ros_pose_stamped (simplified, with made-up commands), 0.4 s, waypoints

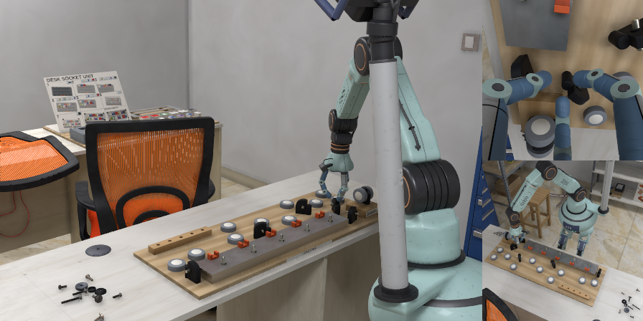R 411 -254 94, 1 0 -100, 91 -41 1, 28, tips 0 -22 146, 19 11 147, -19 11 146. Base. Camera -651 1129 748, 71 -64 -30, -67 -75 2
pose: {position: {x: 0.4114, y: -0.2542, z: 0.0935}, orientation: {x: 0.841, y: 0.542, z: 0.004, w: 0.001}}
gripper: {position: 0.0281}
thumb: {thumb_x: 0.0000, thumb_y: -0.0220, thumb_z: 0.1465}
index: {index_x: 0.0189, index_y: 0.0110, index_z: 0.1467}
middle: {middle_x: -0.0193, middle_y: 0.0111, middle_z: 0.1464}
base: {forward: 0.0000, left: 0.0000, turn_left: 0.000}

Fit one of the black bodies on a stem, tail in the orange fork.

pose: {position: {x: 0.4320, y: -0.2897, z: 0.0939}, orientation: {x: 0.884, y: 0.468, z: 0.003, w: 0.003}}
gripper: {position: 0.0284}
thumb: {thumb_x: 0.0000, thumb_y: -0.0216, thumb_z: 0.1464}
index: {index_x: 0.0191, index_y: 0.0110, index_z: 0.1466}
middle: {middle_x: -0.0195, middle_y: 0.0111, middle_z: 0.1463}
base: {forward: -0.0003, left: 0.0003, turn_left: 0.000}
